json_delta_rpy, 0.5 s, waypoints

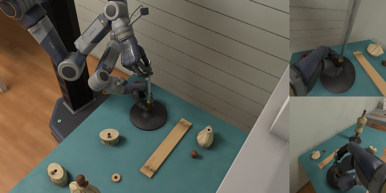R 509 22 268, 45 37 -81, 63 -77 0, 9, tips 15 35 124, 23 57 125, 6 59 125, -10 43 56, -22 42 51. L 507 25 61, 66 10 -74, 14 -99 0, 14, tips 16 -30 124, 24 -58 126, 7 -60 126, -10 -40 66, -22 -39 59. Base. Camera 1035 -482 989, -47 44 -77, 67 74 1

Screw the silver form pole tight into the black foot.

{"right": {"position": {"x": 0.8, "y": -1.0, "z": 0.3}, "rotation": {"roll": -0.1, "pitch": -0.2, "yaw": 25.5}, "grip": 0.12, "thumb": {"thumb_x": -0.1, "thumb_y": -0.2, "thumb_z": -0.1}, "index": {"index_x": 0.1, "index_y": 2.8, "index_z": 0.0}, "middle": {"middle_x": 0.0, "middle_y": 1.5, "middle_z": 0.0}, "ring": {"ring_x": 0.0, "ring_y": -1.0, "ring_z": 4.0}, "little": {"little_x": 0.0, "little_y": -1.0, "little_z": 3.0}}, "left": {"position": {"x": 1.5, "y": 1.8, "z": -2.3}, "rotation": {"roll": -0.2, "pitch": 0.3, "yaw": -34.1}, "grip": 0.00, "thumb": {"thumb_x": 1.0, "thumb_y": -20.2, "thumb_z": -6.1}, "index": {"index_x": -1.8, "index_y": 8.8, "index_z": -3.4}, "middle": {"middle_x": -1.2, "middle_y": 6.1, "middle_z": -4.4}, "ring": {"ring_x": 0.0, "ring_y": -0.1, "ring_z": -4.7}, "little": {"little_x": 1.2, "little_y": -0.2, "little_z": -3.4}}, "base": {"forward": 0.0, "left": -0.2, "turn_left": 0.0}}
